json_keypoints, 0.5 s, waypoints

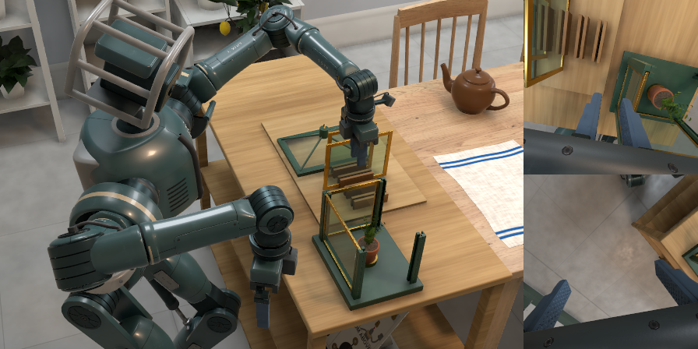R 380 -330 334, 0 0 -100, 0 100 0, 110. L 497 218 226, 6 3 -100, 50 -87 0, 25. Base. Camera 522 -1129 1321, -14 74 -66, 98 19 0
{"right": {"points": [379.6, -330.4, 454.4, 379.6, -395.3, 334.3, 379.6, -265.3, 334.4]}, "left": {"points": [489.2, 214.1, 345.9, 507.7, 198.5, 226.2, 485.4, 237.5, 226.1]}, "base": [0.0, 0.0, 0.000]}

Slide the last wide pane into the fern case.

{"right": {"points": [379.6, -330.0, 454.6, 379.6, -395.0, 334.5, 379.6, -265.0, 334.6]}, "left": {"points": [468.8, 356.1, 315.7, 507.0, 352.3, 199.8, 484.5, 391.1, 199.8]}}
